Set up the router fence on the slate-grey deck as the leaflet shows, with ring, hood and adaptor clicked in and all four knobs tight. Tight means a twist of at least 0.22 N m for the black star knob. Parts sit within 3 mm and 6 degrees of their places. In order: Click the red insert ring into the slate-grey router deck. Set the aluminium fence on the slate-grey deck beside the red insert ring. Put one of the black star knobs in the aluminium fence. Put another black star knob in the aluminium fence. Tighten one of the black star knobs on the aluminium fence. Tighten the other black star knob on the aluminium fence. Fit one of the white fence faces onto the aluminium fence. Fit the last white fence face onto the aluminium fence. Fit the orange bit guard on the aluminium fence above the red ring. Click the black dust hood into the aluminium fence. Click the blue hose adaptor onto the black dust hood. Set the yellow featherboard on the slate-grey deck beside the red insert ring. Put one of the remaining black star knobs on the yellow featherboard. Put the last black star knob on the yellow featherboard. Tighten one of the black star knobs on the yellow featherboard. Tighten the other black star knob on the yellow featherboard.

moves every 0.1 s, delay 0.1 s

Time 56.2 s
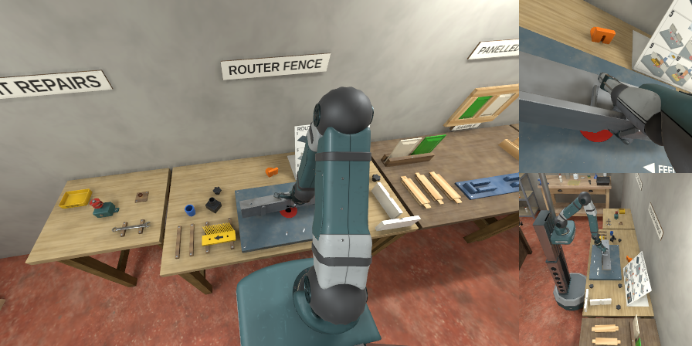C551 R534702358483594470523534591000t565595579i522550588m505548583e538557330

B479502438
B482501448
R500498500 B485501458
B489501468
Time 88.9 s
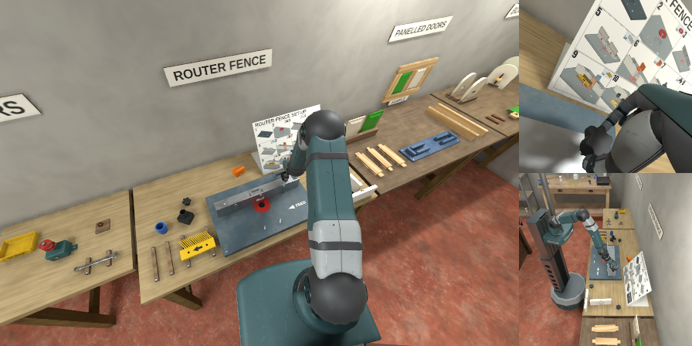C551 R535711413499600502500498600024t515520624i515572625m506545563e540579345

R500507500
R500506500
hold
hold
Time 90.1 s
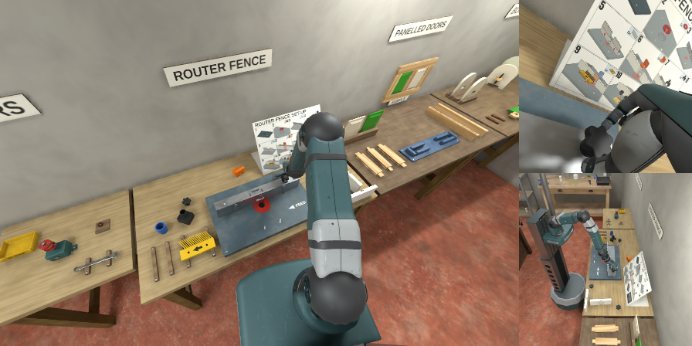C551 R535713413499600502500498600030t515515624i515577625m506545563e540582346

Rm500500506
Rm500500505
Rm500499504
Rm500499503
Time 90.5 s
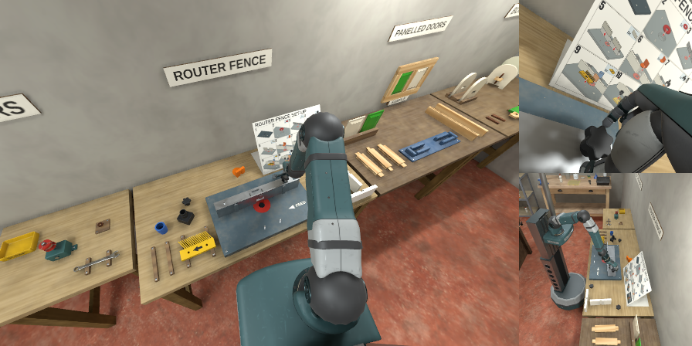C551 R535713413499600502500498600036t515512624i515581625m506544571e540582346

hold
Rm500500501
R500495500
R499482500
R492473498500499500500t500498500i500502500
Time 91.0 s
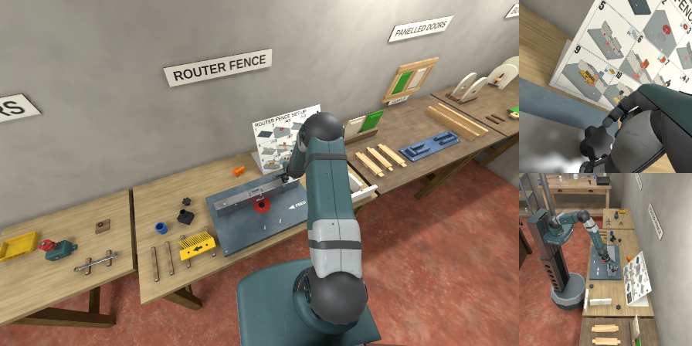C551 R535713413499600502500498600035t515512624i515581625m506543574e540581346

R474475494500495500500
R457483490500491500500
R447493488500489500500
R444500488500489500500
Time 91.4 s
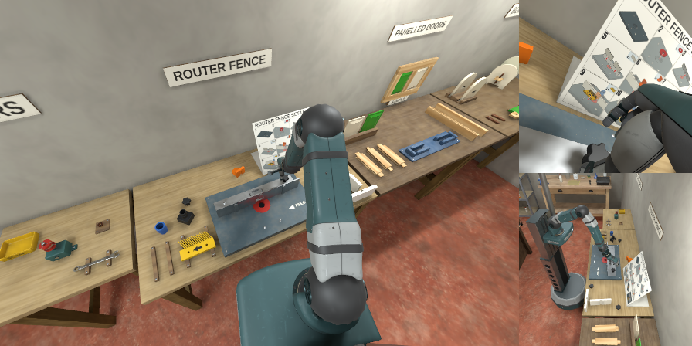C551 R526703411499600502493498600037t515511624i515583625m506543574e535573341

R444503487499489500500
R443503487499489500500
R442503487500488500500
R442503487500489500500
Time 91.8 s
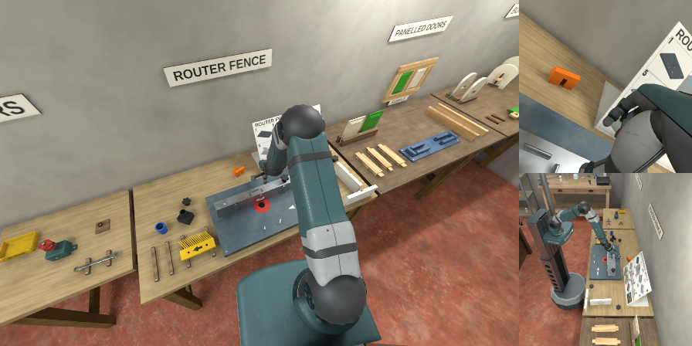C551 R503704406499600501477499597038t515511624i515583625m506543574e523573339

R442503487500489500500
R443503487500489500500
R443503487500489500500
R443502487500489500500
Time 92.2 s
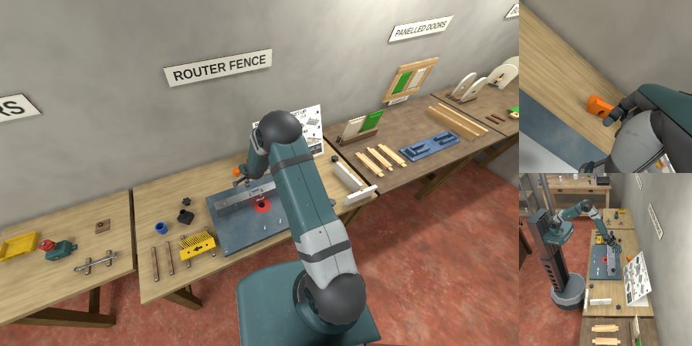C551 R480705400499600501461499592038t515511624i515583625m506543574e511575337

R442503486500490500500
R443502486500490500500
R443503487500490500500
R443503487500490500500
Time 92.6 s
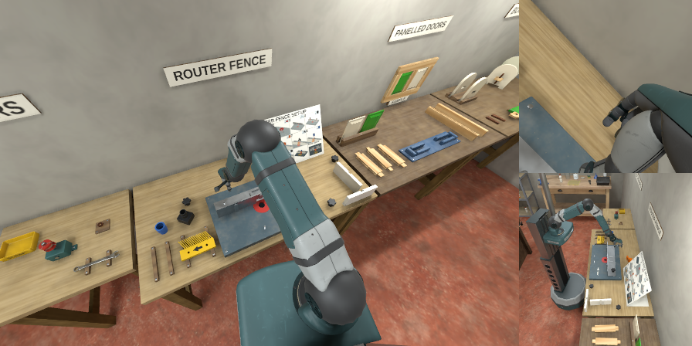C551 R457706395500600500448499585038t515511624i515583625m506543574e500579333

R443503486500491500500
R444502486500491500500
R444502486500491500500
R444503486500492501500
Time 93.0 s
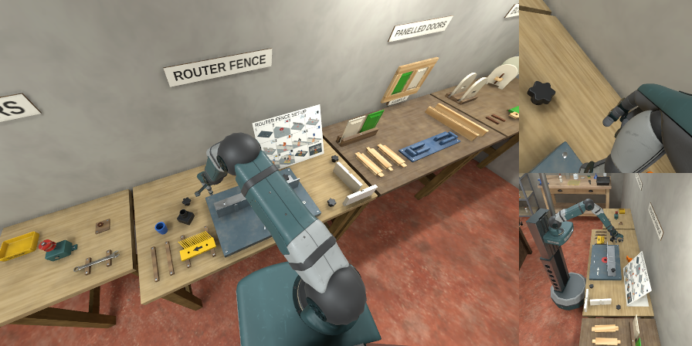C551 R434707390500600500436500577038t515511624i515583625m506543574e490585329

R444505486500492501500
R451508488500493500500
R468515492500495500500
R485517496
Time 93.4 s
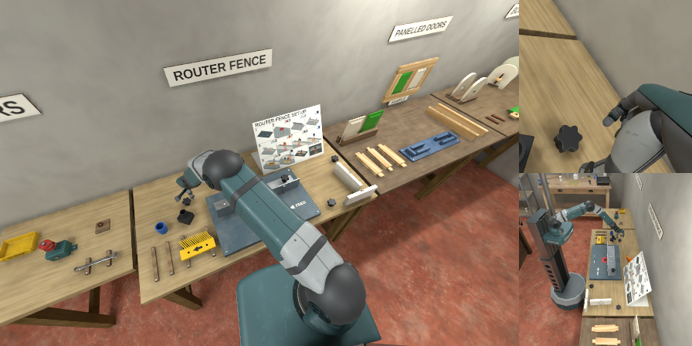C551 R412709384500600500428500569038t515511624i515583625m506543574e481594325

R496510498
R499503499
hold
hold
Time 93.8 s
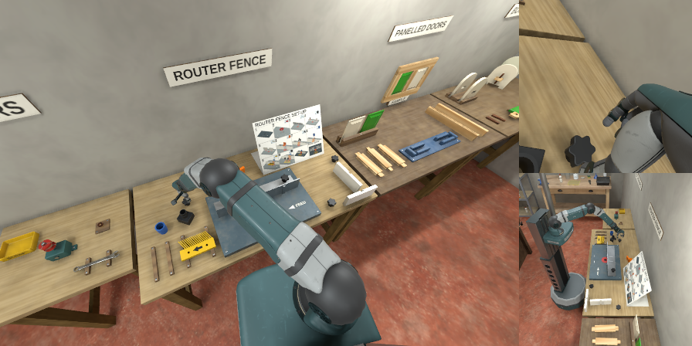C551 R408714383500600500426500568038t515511624i515583625m506543574e478600324

R500509499
R501519499
R501524499
R500521500
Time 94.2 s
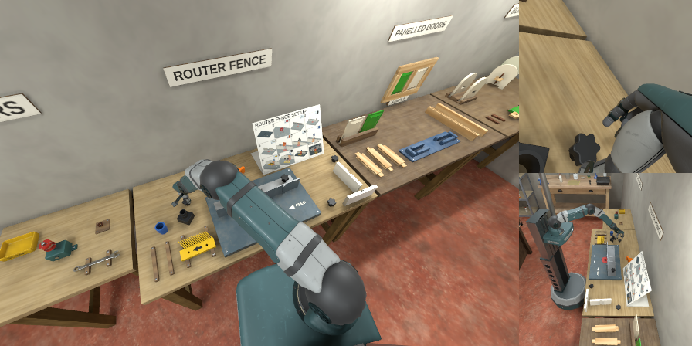C551 R408718383500600500426500568038t515511624i515583625m506543574e478603325

R500513499
hold
hold
hold
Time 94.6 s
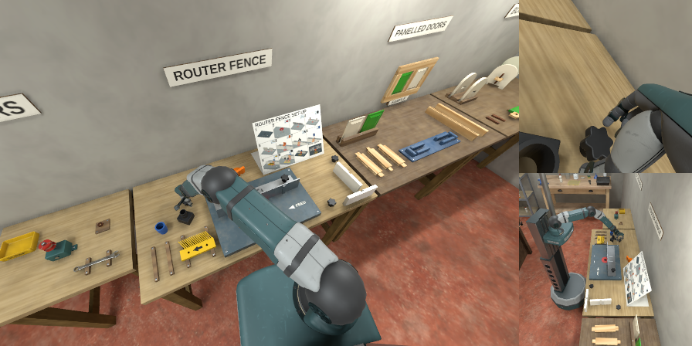C551 R408724383500600500426500568038t515511624i515583625m506543574e477608325

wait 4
Rt501512500i500488500
hold
Rt500512500i500488500
Rt500499500i500497500
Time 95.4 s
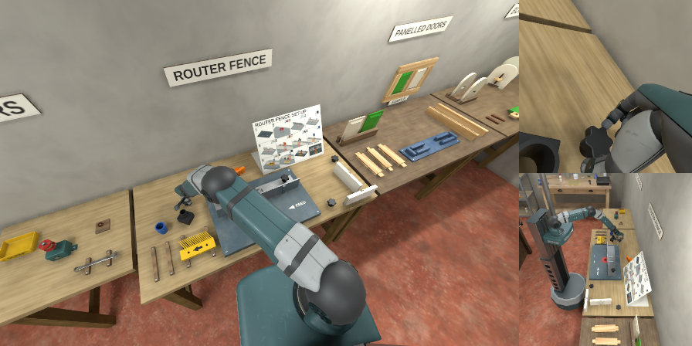C551 R408724383500600500426500568026t515518625i515575626m506543574e477607325

Rt500502499i500495499m500500499
Rt501507498i501491498m500500497
Rt501511498i501490498
R500499500m500500497
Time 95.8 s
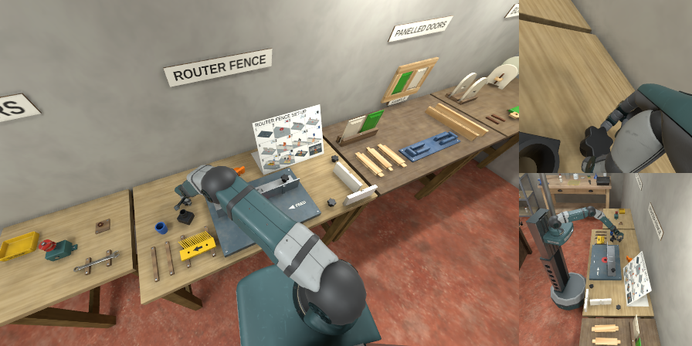C551 R408724383500600500426500568025t515518624i515573625m506543573e477607325

Rt501512498i501489498m500500497
Rm500500497
R500496500m500500497
R500488500m500500497
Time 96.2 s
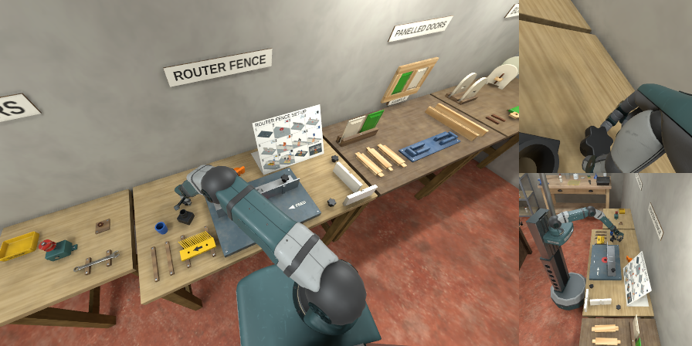C551 R408724383500600500426500568024t515519624i515572625m506543569e477607325

R504477499
R512467498500501500500m500500497
R525467498500503500500
R540476496500504500500
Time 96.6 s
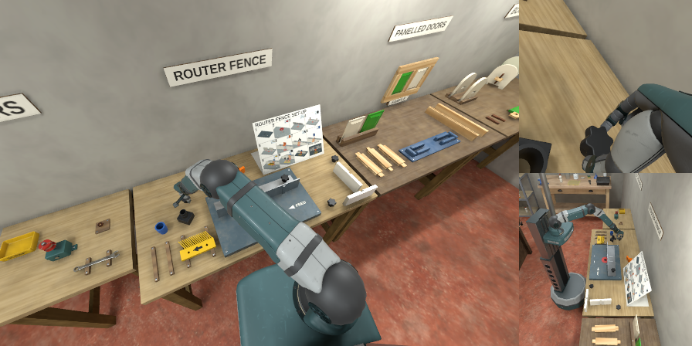C551 R410715382500600500427500568024t515519624i515572625m506543566e479599325

R550486495500506500500m500501498
R554489494499506500500
R555491495499507499500
R554491495499507499500
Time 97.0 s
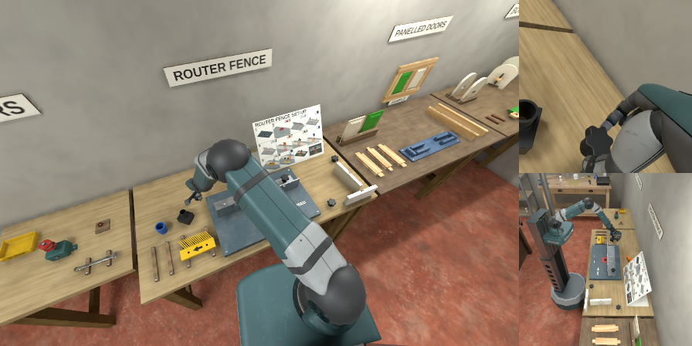C551 R429707380499600500432499573025t515519624i515572625m506544563e486583325

R554492495500507500500
R554495495500508500500
R544503496499506499500
R525514498499504499500
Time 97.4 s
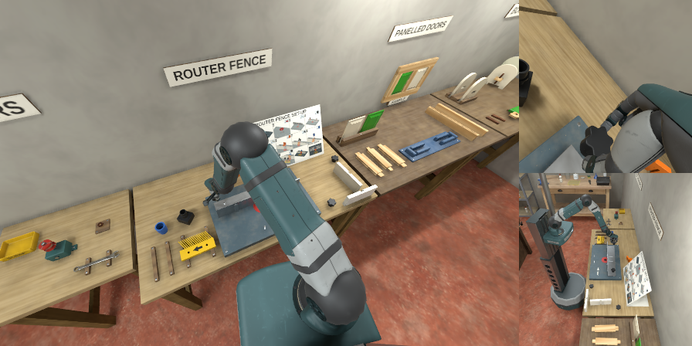C551 R451704378499600500440499580025t515519624i515572625m506544563e496573326

R510516500
R503510501
hold
hold
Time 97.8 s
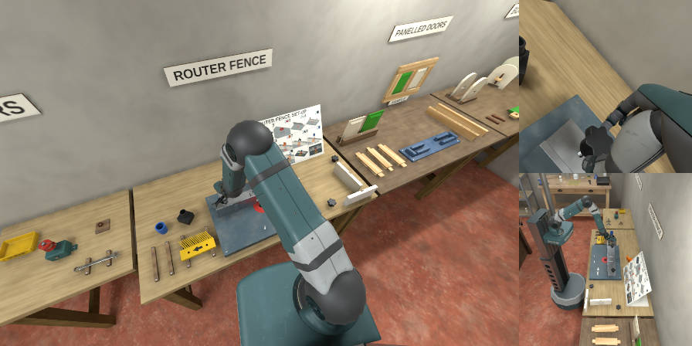C551 R458709377499600499443500582025t515519624i515572625m506544563e497575329

hold
R501502501501500500500
R502505501
R502507500501500500500
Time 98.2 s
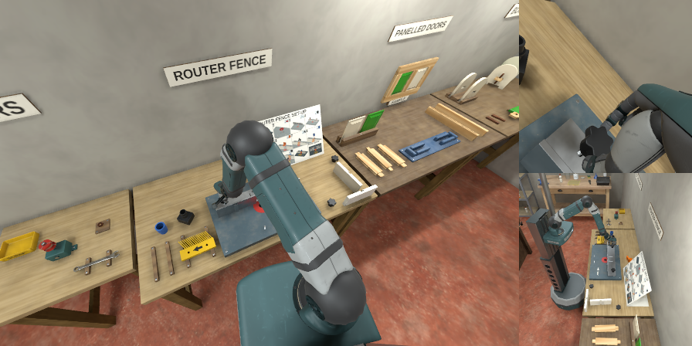C551 R458709378499600500443500582025t515519624i515572625m506544563e497575329

R500507500
R500506500
R500506500
hold
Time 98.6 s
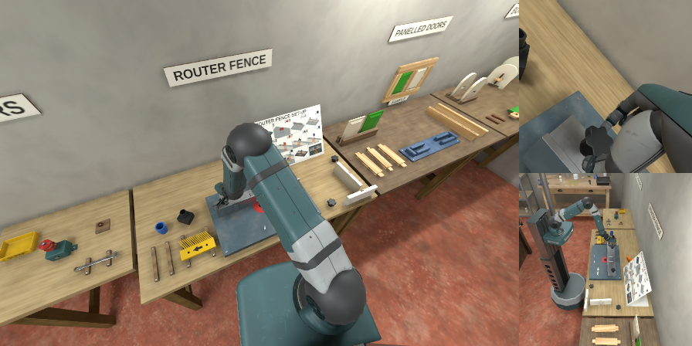C551 R458712378499600500443499582025t515519624i515572625m506544563e497578330

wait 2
Rt500508499i501492499
Rt500503500i500497500
R500500500t500499500i500501500
Rt500497500i500503500
Rt500495500i500505500
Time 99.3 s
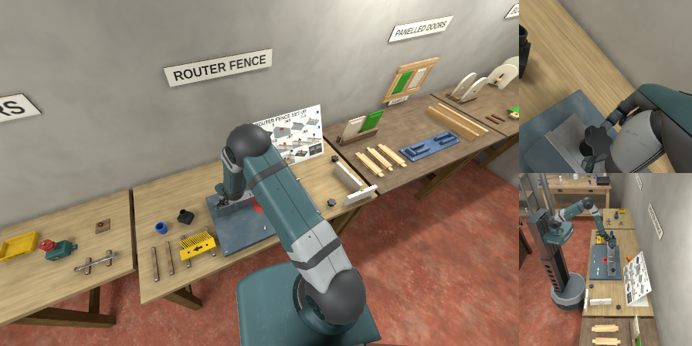C551 R458713378499600500443499582027t515517624i515574626m506544563e496578331

hold
Rt500499500i500504500m500499503
Rm500500506
Rm500498507
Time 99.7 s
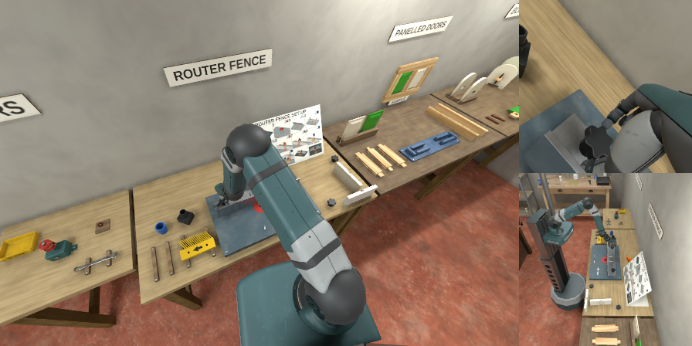C551 R458713378499600500443499582032t515514624i515579626m506544564e496578331

Rm500500506
Rm500500505
Rm500501504
hold
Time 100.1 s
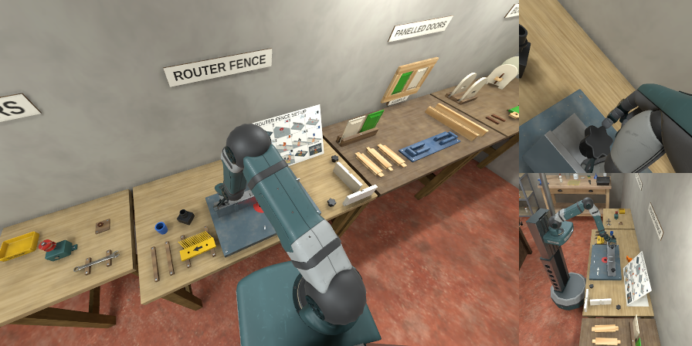C551 R458713378499600500443499582032t515515624i515579626m506543572e496578331

R500498500
R500489500
R501479499500499499500
R502470498495497494500
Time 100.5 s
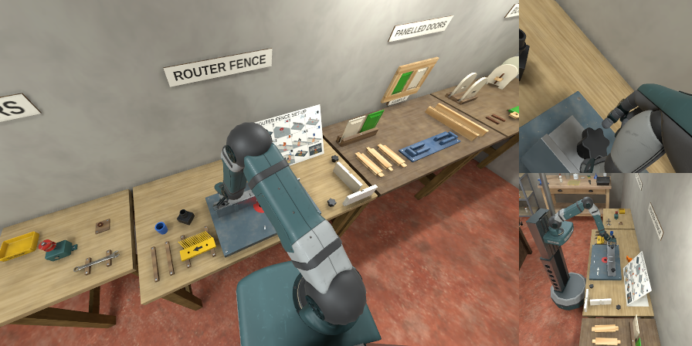C551 R458710378499600501443499582032t515515624i515579626m506544574e497577330

R503466497490494488500
R505470497486491483500
R506479496483488481500
R506488496481488481500
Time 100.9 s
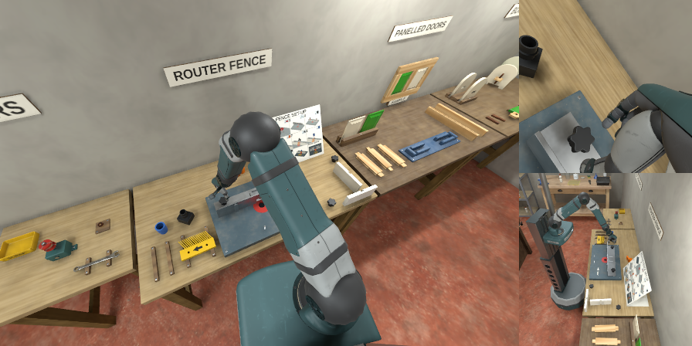C551 R460698376518598487436521574032t515515624i515579626m506544574e500567325

R505495496482488483500
R504505497488492489500
R502513499494497495500
R501512499
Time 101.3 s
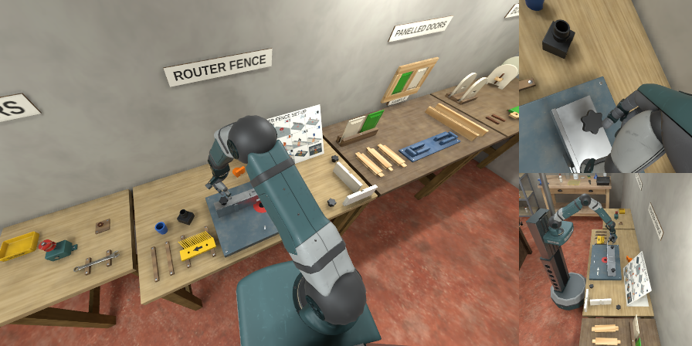C551 R463697374539588472434548558032t515515624i515579626m506544574e499570327

R500505500500500500500
hold
hold
hold
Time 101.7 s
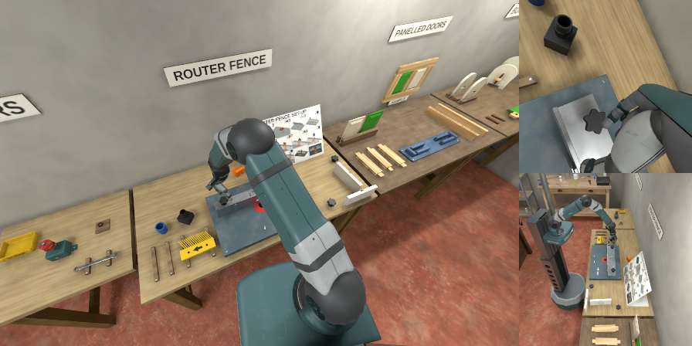C551 R463699374539587471434549558032t515515624i515579626m506544574e498573328

Rt515508501i501510499m500500505
Rt541527494i503530495m498510532
Rt552549478i506549484m497553551
Rt537565461i509546478m498597529
Rt501567454i509531479m500598495
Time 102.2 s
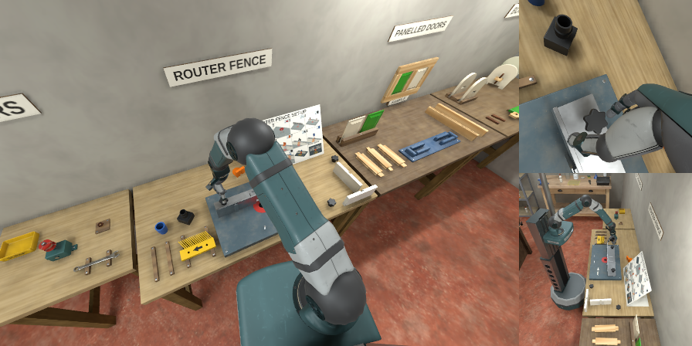C551 R463699374539587471434549558029t554538619i518609621m504555608e498573328

Rt485546467i506516486m502560476
Rt488519486i503505495m501511492
Rt494502501i501497503m500492506
Rt496492511i502488511m500446521
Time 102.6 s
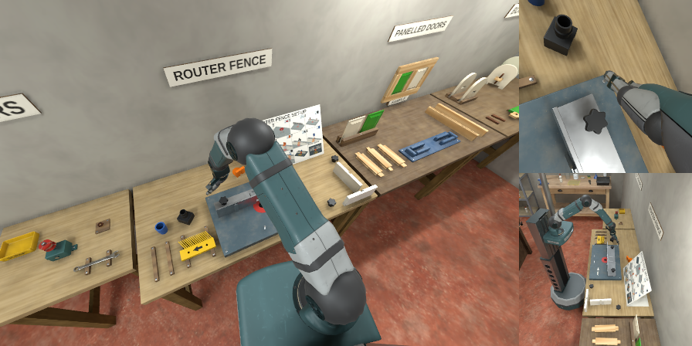C551 R463699374539587471434549558027t560603574i526641600m504649606e498573328

Rt489485516i502477517m501404494
Rt480480516i502480514m501407454
Rt478484510m499447439
Rt484493503i501493504
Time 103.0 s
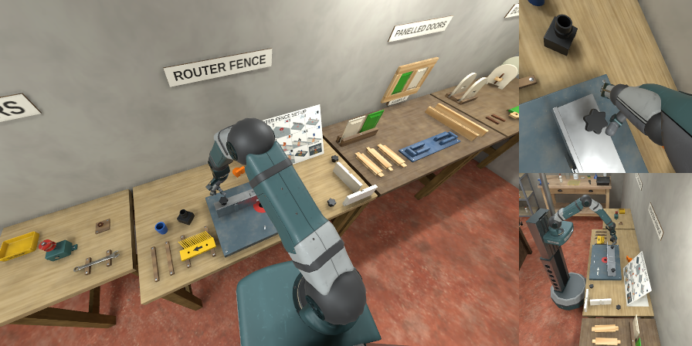C551 R463699374539587471434549558000t548588591i529620616m506552606e498573328

Rt493497501i500493503
Rt499497501m500501495
R501500499t500497501
R502502493500499500500i500499501m500500499
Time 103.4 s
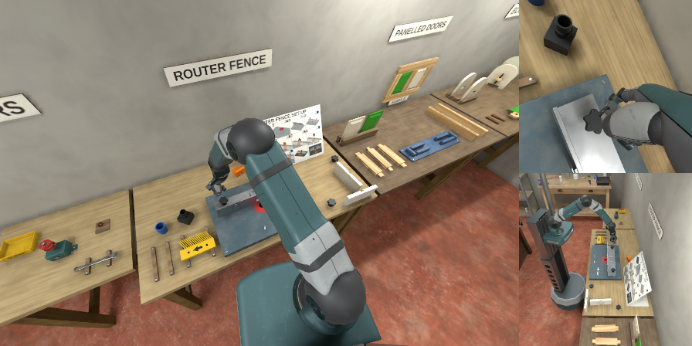C551 R463699374539587471434549558000t533580594i529611621m506540565e498573328

R504505486
R504509483500498500500
R504512484
R503513491
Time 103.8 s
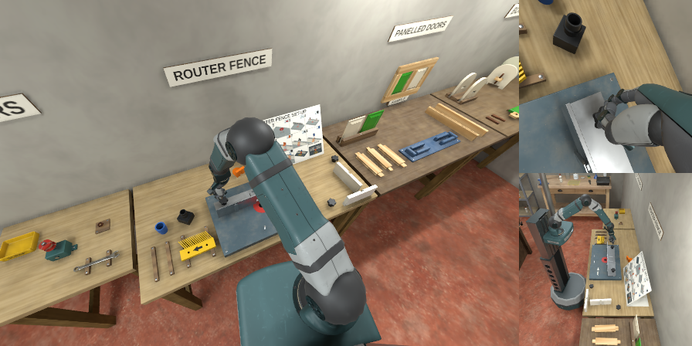C551 R464701369540587472433549556000t533578595i529610621m506540564e497572327

R502512499
R500507510500501500500
R499503518500502500500
R502500521500503500500
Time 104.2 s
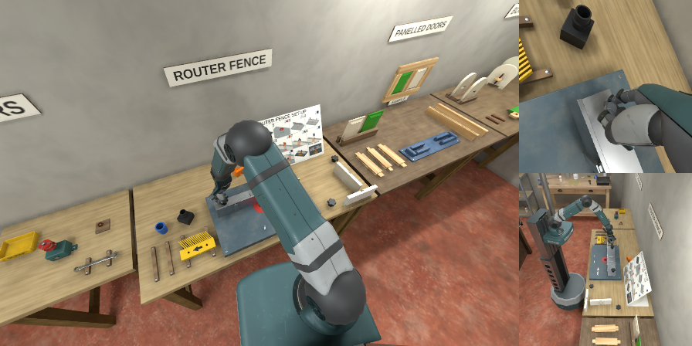C551 R465706368540587472433549556000t533578595i530609622m506540564e496574328

R508500519500504500500i497500500
R515500513500505500500
R520500507500505500500i496498501
R521500500500504500500i496496502
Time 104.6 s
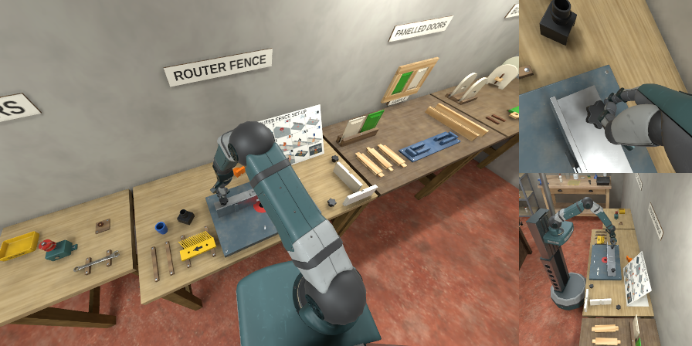C551 R467706375539587470436549559000t533578595i531614620m506540564e499577331

R519500493i497494502
R515500487
R511500482i500493502
R503500480500498500500i501494502
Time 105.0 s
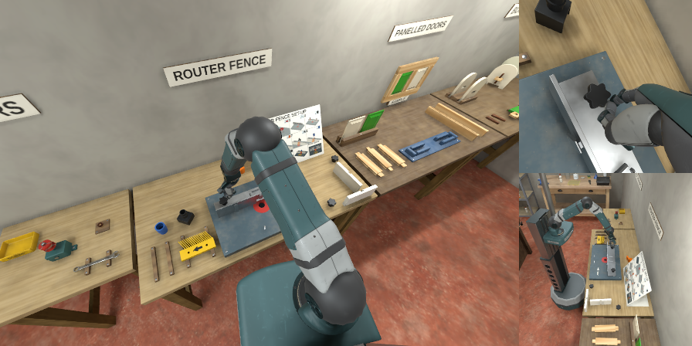C551 R474706373537587469438548562000t533578595i525612620m506540564e502574331

R494500480500496500500i501495502
R483500486499495500500i504498501
R476500494499494499500i505502500
R475500505i504506498
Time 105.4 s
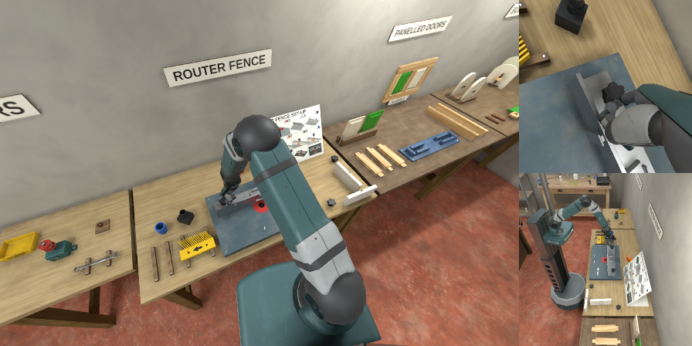C551 R473706367538587470436548560000t533578595i524601624m506540564e500572329

R479500513500498500500i504510497
R488500516
R498500516501501501500i501511496
R507501515501503501500i499508498
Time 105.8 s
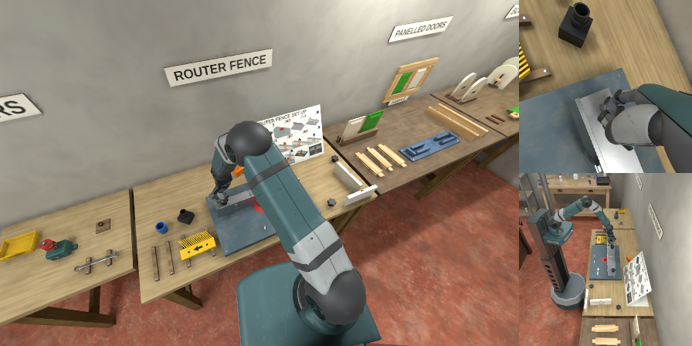C551 R465706370540587471434550556000t533578595i533603623m506540564e497575329

R512500514500504500500i497506498
R516500511500505500500i495503500
R517501508500505500500i494500501
R517501501i494494503
